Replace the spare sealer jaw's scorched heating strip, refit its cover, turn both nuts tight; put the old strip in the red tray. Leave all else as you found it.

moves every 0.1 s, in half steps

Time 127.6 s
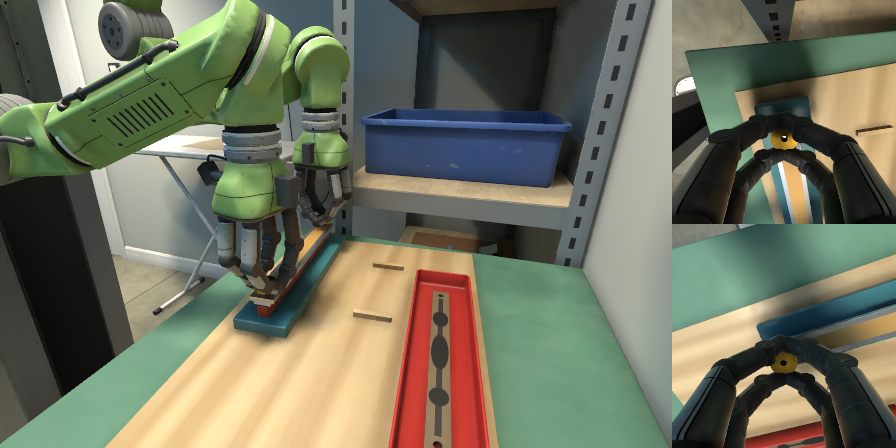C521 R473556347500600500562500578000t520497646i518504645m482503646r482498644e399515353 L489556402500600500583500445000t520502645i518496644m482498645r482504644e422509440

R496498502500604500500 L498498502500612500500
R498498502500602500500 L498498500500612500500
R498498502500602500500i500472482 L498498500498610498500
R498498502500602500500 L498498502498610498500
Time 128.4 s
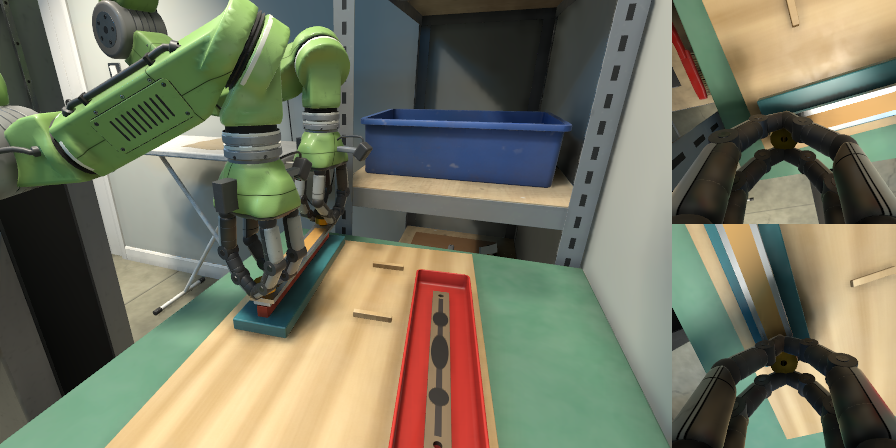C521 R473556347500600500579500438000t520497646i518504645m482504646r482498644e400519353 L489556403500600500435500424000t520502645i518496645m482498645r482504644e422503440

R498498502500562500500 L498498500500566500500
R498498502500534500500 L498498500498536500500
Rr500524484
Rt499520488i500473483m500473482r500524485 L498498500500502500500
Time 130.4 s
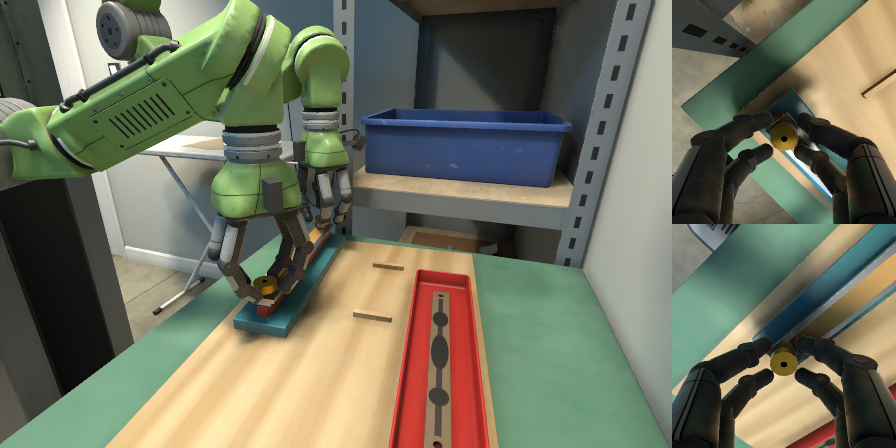C521 R473556347500600500578500563021t518481647i518519647m482519646r482481646e399516353 L489556403500600500563499422021t518519647i518481647m482481647r482519647e422508440

R498498500500392500500 L498498500500388500500
R498498500500392498500 L498498500500388502500
R498500502502394500500 L498498500500388502500
R498498500500394500500 L498500502500388500500
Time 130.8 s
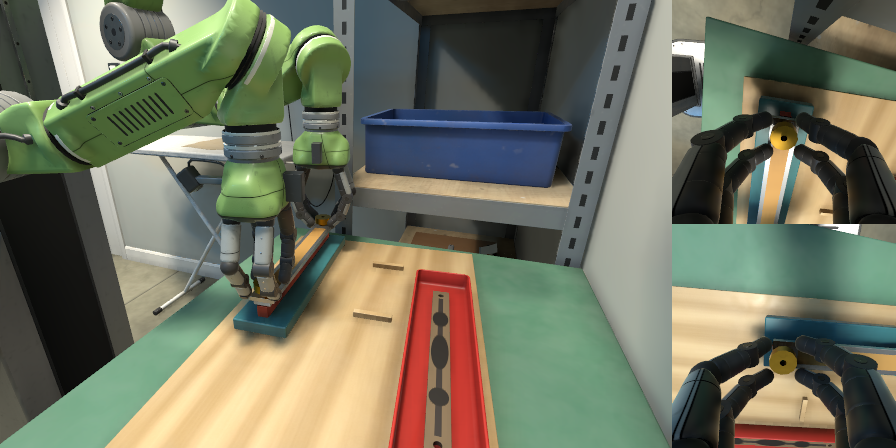C521 R473556347500600500507500600021t518481647i518519647m482519646r482481646e399514353 L488556402500600500600500496021t518519647i518481647m482481647r482519647e423510440

R498498500500394500500 L498500502500390500500
R498498500500392498500 L498500500500388500500
R498500500500392498500 L498498500500388500500
R498500500500394500500 L498498500500390500500
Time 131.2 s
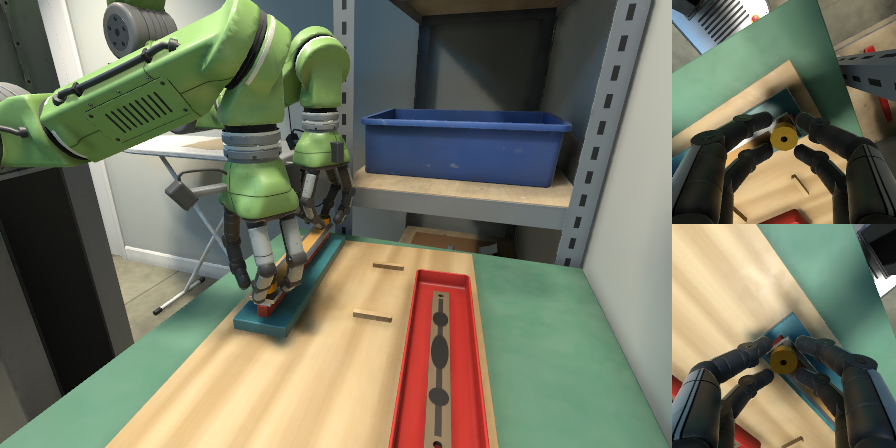C521 R473556347500600500432500573021t518481647i518519647m482519646r482481646e398512353 L488556402500600500569500573021t518519647i518481647m482481647r482519647e423513439

R498498502500394500500 L498498500500390500500
R498498502500394498500 L498500502500390502500
R498498500500392498500 L500498502500388500500
R498500500500392500500 L498498500500388500500
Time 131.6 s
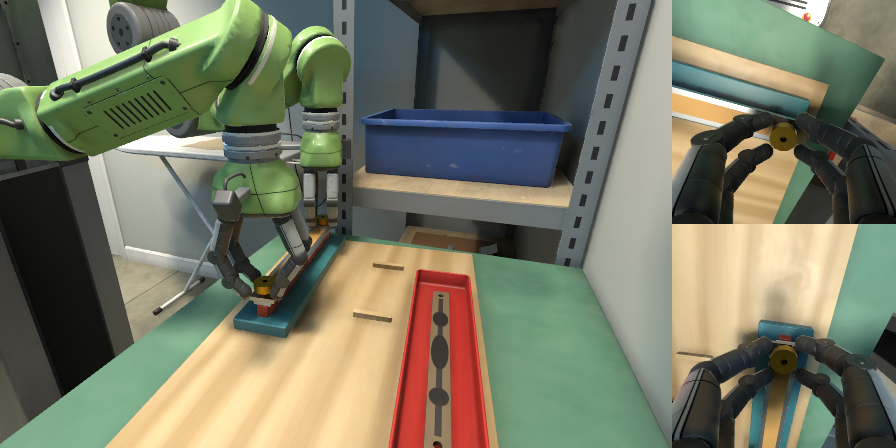C521 R473556347500600501400500501021t518481647i518519647m482519646r482481646e397509353 L489556403500600500491500600021t518519647i518481647m482481647r482519647e424514439

R498498500500394500500 L498498500498388500500
R496498502500394500500 L498500500500390500500
R498498500500394498500 L498500500500390500500
R498500500500394498500 L498498500500388500500
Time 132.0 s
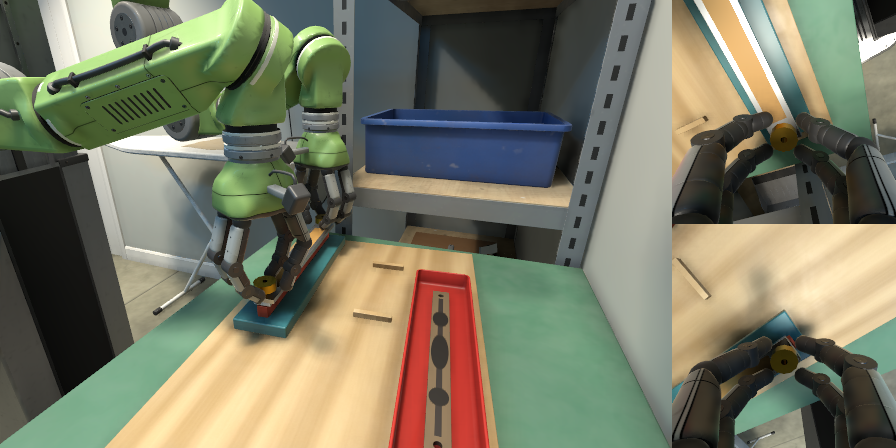C521 R473556347500600500431500428021t518481647i518519647m482519646r482481646e397506353 L489556402500600500419500559021t518519647i518481647m482481647r482519647e424516439

R498500500500394500500e498476500 L498498502500388500500
R498498500500396500500 L498500502500392500500
R498498502500412500500 L498498500500410500500
R498498502500436498500 L498498500500434500500
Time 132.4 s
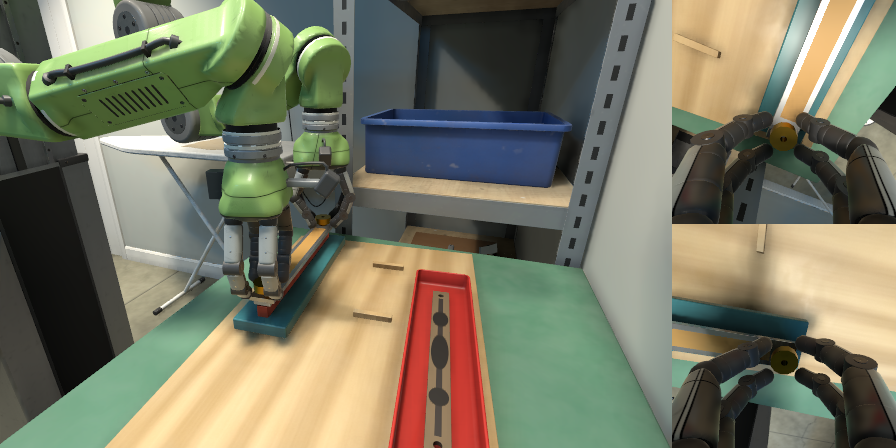C521 R473556347500600500499500400021t518481647i518519647m482519646r482481646e396502353 L488556402500600500401500485021t518519647i518481647m482481647r482519647e424517439

R498498500500464498500 L500498500500464500500
L498500502500488500500
R498500500
hold
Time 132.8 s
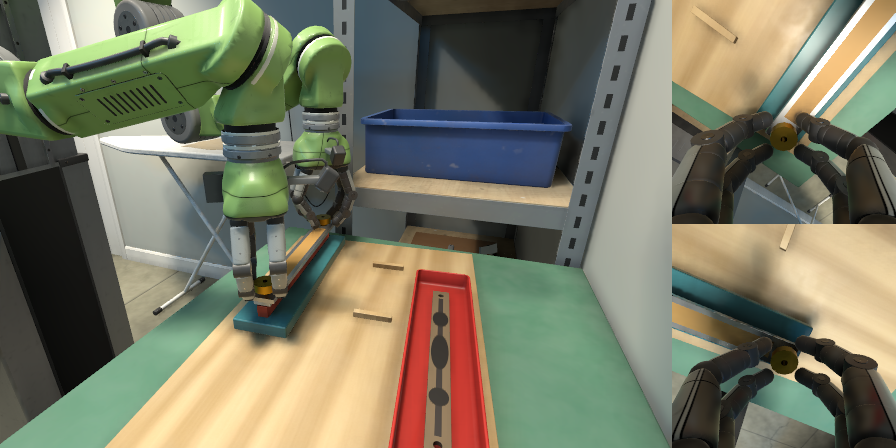C521 R473556347500600500515500401021t518481647i518519647m482519646r482481646e396502353 L489556402500600500405500469021t518519647i518481647m482481647r482519647e424517439

Rt500503500i500497500m500498500r500502500 Lt500497500i500503500m500503500r500497500
Rt500505500i500495500m500495500r500504500 Lt500494500i500505500m500506500r500495500
Rr500504500 Li500505500r500495500
Rt500505500i500495500m500495500r500505500 Lt500494500i500505500m500506500r500494500
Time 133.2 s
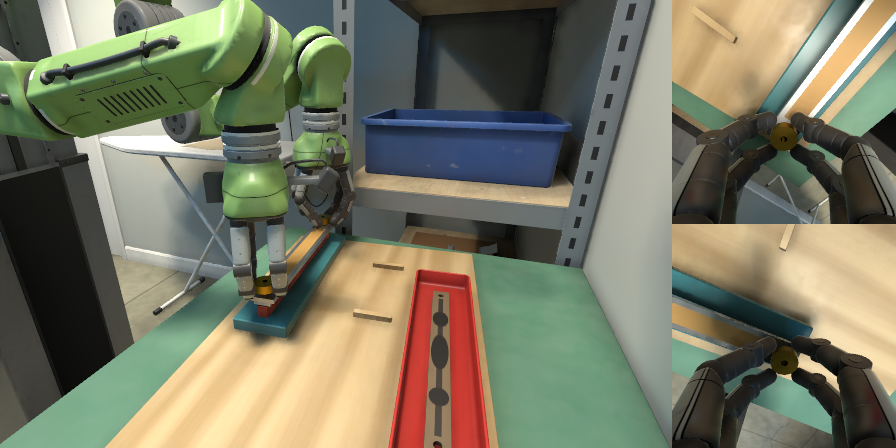C521 R473556347500600500515500401012t518486646i518515647m482514646r482485646e396502353 L489556402500600500405500469011t518513647i518486647m482486647r482514647e424517439

Rt500505500i500495500m500495500r500505500 Lt500494500i500505500m500506500r500494500
Rt500505500i500495500m500495500r500505500 Lt500494500i500505500m500506500r500494500
Rt500505500i500495500m500495500r500505500 Lt500500499i500505500m500506500r500494500
Rt500499500i500495500m500499500r500505500 Lt500501499i500505500m500506499r500494500
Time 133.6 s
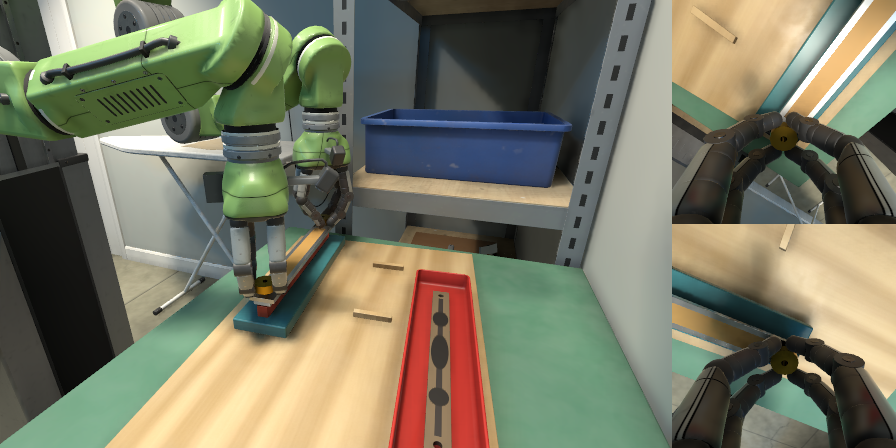C521 R473556347500600500515500401003t518491647i518510647m482510647r482491647e396502353 L489556402500600500405500469003t519510647i518491647m482491648r482508647e424517439

Ri500499500r500505500 Lt500498499i500501499m500503498r500498499
Rt500501499i500499499m500498499r500503499 Lt500489496i500512494m500513493r500487493
Rt500511496i500487494m500486494r500511494 Lt500481492i500523487m500524486r500476486
Rt500517492i500477488m500477488r500520488 Lt500481490i500526485m500527484r500473483
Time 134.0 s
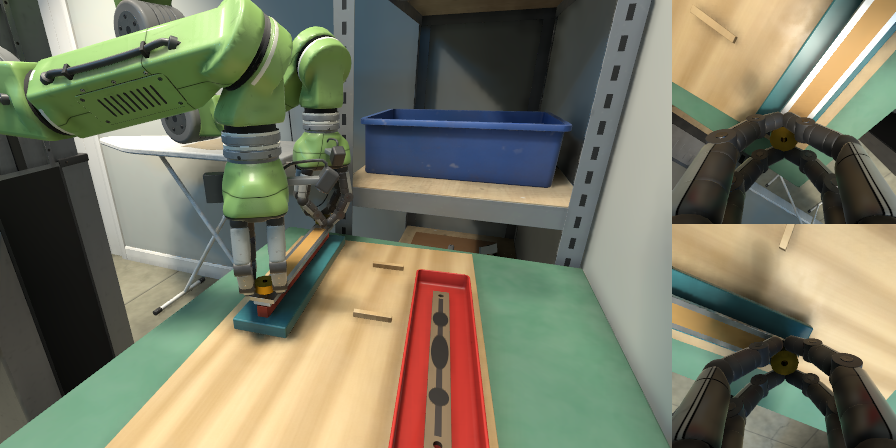C521 R473556347500600500515500401000t518494645i518507646m482506645r482494646e396502353 L489557402500600500405500469000t519504645i518493646m482495645r482506646e424517439

R498498502500504500500t500516492i500477487m500478488r500521488 L498496500498504500500t500487493i500521488m500521488r500478487
R498496502500524500500i500479488r500520489 L498496500498526500500i500519490r500478488
R498496502500550500500i500479488 L498496500500554498500t499489494i500521488m500519489r500478487
R498496502502578500500t500513493i500478487m500481489r500520488 L496496500500582498500m500520489r500477487
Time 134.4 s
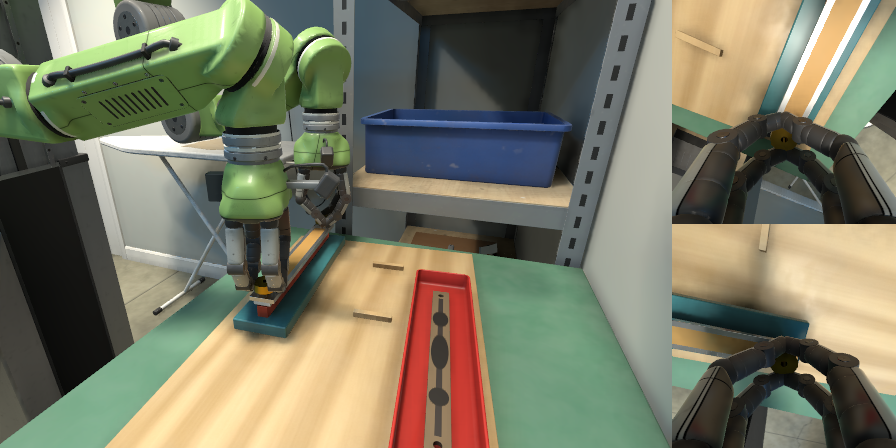C521 R473557347500600500488500401000t519498644i518504645m482502644r482497644e396502353 L489557403500600500400500498000t520501644i518494645m482498644r482505646e424517439

R498496502500598500500t499514492i500475485m500478487r500523486 L496496502500602500500t499488493i500522487m500520488r500476486
R498496502500606500500t499516491i500473483m500476485r500525484 L498498502500610500500t499487493i500524486m500522487r500474485
R498496502500608500500 L496498502500614500500t499485491i500527483m500524484r500472482
R498496500500608500500 L496496502500614500500t499484490i500528482m500526483r500470480
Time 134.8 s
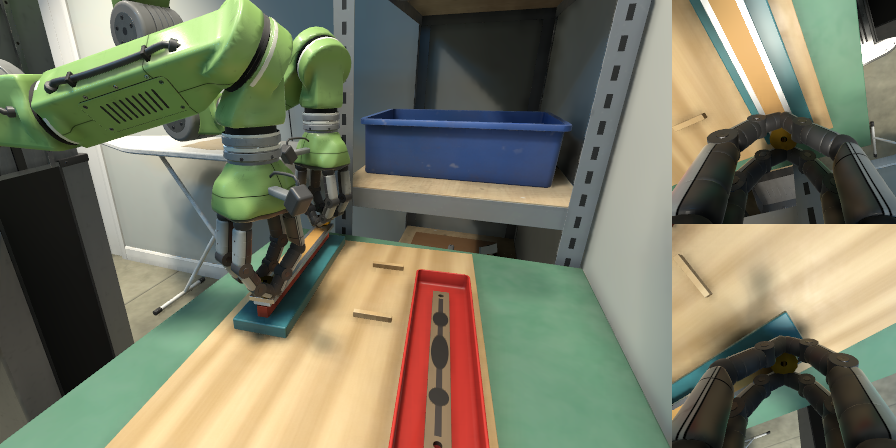C521 R473557347500600501420500440000t520498644i518504645m482503644r482497644e396505353 L489557403500600500432500573000t520501644i518494646m482499644r482505646e424516439

R498496502500608500500m500475485 L496498502500614500500r500470480
R498496502498608500500 L496498502500612500500
R498496500500610500500 L496496502500614498500
R498496500500608500500m500475484 L496498502500612498500i500530481
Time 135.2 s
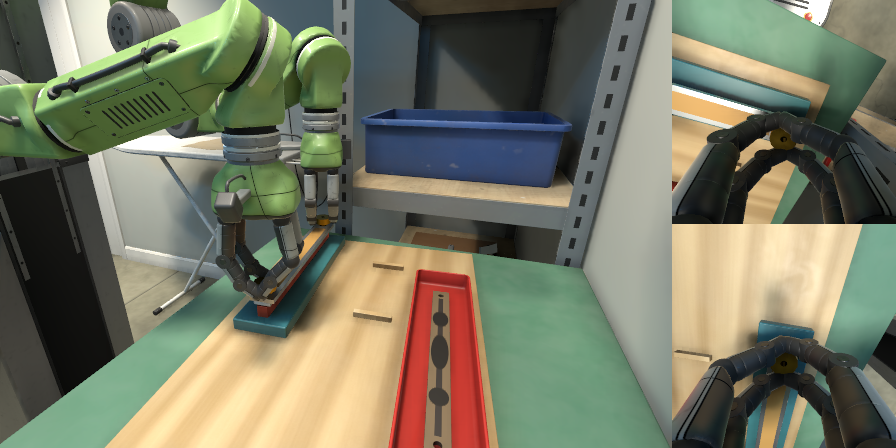C521 R473557347500600501402500518000t520498644i518504645m482502644r482497644e397508353 L489557403500600500511500599000t520500643i518493646m482499644r482505646e423514439

R498496500500606500500 L496498502500612500500t499485491
R498496500500608500500i500472482 L496496502500614500500
R498496500500608500500r500526483 L496498502500614500500
R498496502500608502500 L496498502500612500500
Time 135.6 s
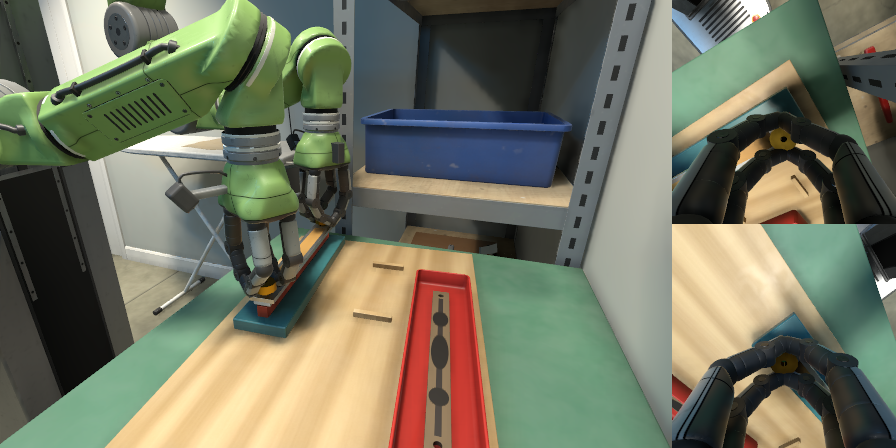C521 R473557347500600500446500584000t520498644i518504645m482502644r482497644e397511353 L489557402500600500582500557000t520500643i518493646m482499644r482506646e423512440

R498498502500608502500 L496498502500612500500
R498498500500608500500 L496498502500614498500r500469480
R498496500500608500500 L496498502500614498500
R498496502500608500500 L498498502500612500500
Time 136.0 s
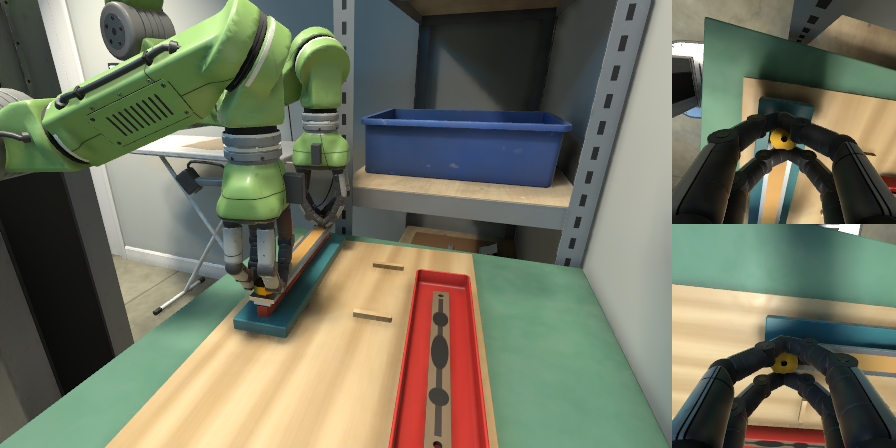C521 R473557347500600501526499597000t520498644i518504645m482502644r482497644e398514353 L489557402500600500597500474000t520499643i518493646m482500644r482506647e423510440

R496498502500608500500 L498498502500612500500
R496498502500606500500 L498498502500612498500
R498496502500608502500 L498498502500614498500
R498496502500608502500 L498498502500614500500
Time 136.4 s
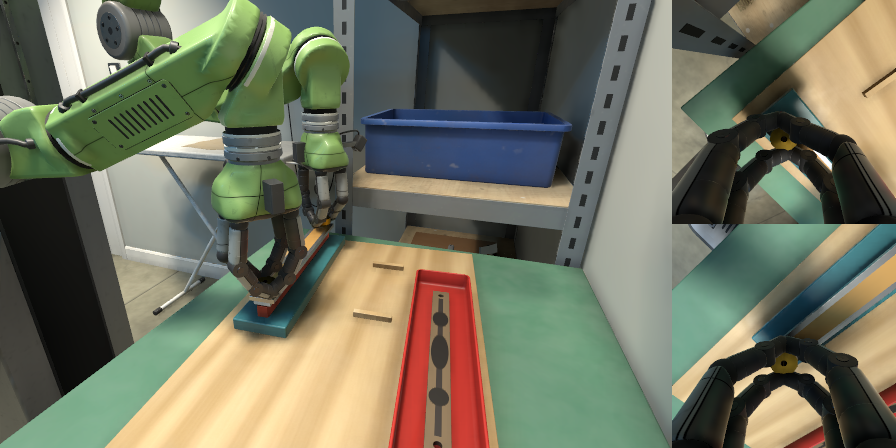C521 R473557347500600500588500547000t520498644i518504645m482502644r482497644e399516353 L489557402500600500544500410000t520499643i518493647m482500644r482507647e422508440

R496498502500608500500 L498498502498612500500
R496498502500608500500 L498498502498612500500
R498496502500608500500 L498498502500614500500
R498496502500608500500 L498498502500614498500
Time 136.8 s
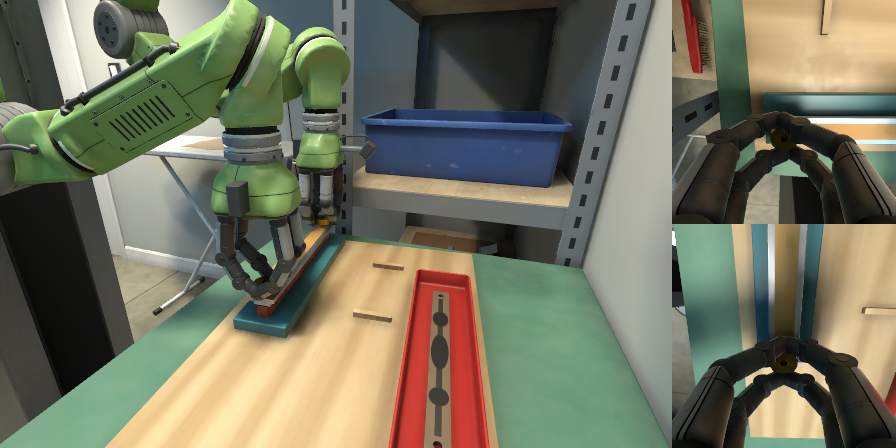C521 R473557347500600500595500468000t520498644i518504645m482502644r482497644e399517353 L489557403500600500460500408000t520499643i518491647m482500644r482508648e422505440

R498498502500604500500 L498498502500608498500r500466478
R498496502500586500500 L498498502500590500500i500533479
R498496502500566500500t499517490 L498498500500568500500
R498498502500536500500 L498498500500538500500t499489494i500530482m500521487r500470482
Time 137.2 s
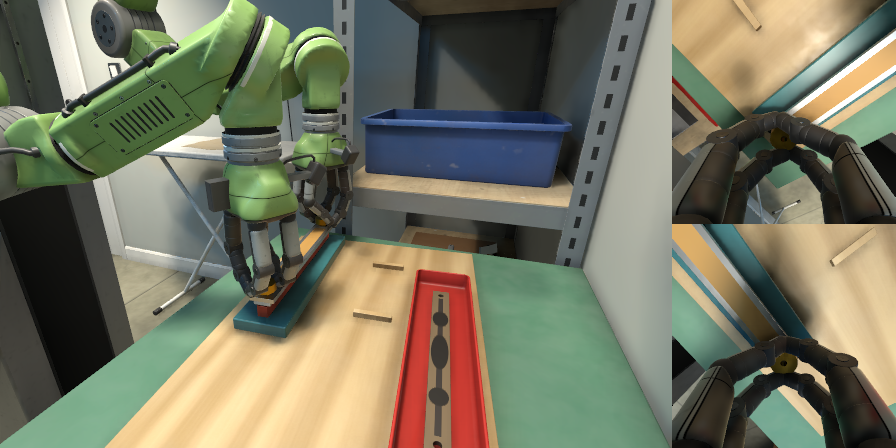C521 R473557347500600501561500420000t520498644i518504645m482502644r482497644e400519353 L489557403500600500415500448000t520499643i518491648m482500643r482508648e421503440

R498496502500512500500 L498498500500514500500t499492496i500525486m500516491r500475486
Lm500517491r500474485
Lt499491495i500526485m500519489r500473484
Rt499516491r500526484 Li500526485m500518489r500473484
R498498502500496500500t499509495i500481488m500484490r500517490 L496498502498496500500t499497498i500518490m500510494r500481489
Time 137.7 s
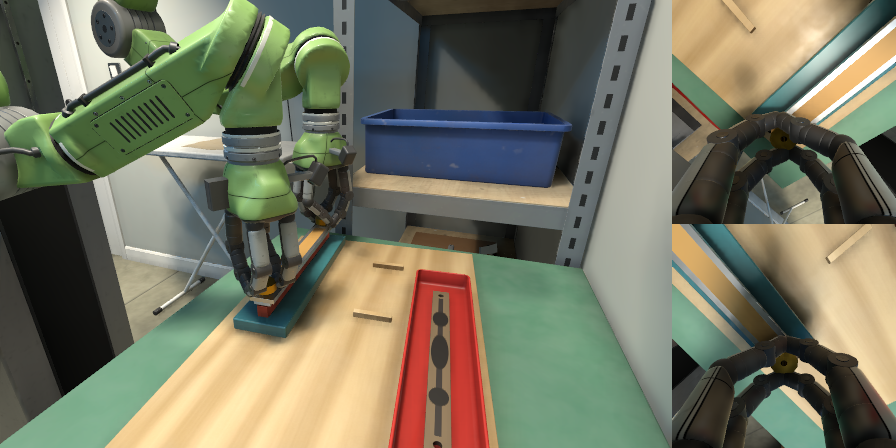C521 R473557347500600501559500419000t520498644i518504646m482502644r482497644e400519353 L489557403500600500413500450000t520499643i518491648m482500644r482508648e422502440

R498498502500494500500t499495500i500499497m500502499r500499498 L496498502498494500500t499510502i500503496m500494500r500497496
R498498502500492500500t499485503i500512501m500515503r500487502 L498498500500492500500t499519504i500491499m500483503r500510499
R498496502500488500500t499483503i500515502m500517503r500485502 L496498500500488500500t499519504i500488500m500483503r500512500
R498496502500470500500t499486502i500515502m500517503r500484503 L498496502500472500500t499514502i500487501m500483503r500513501
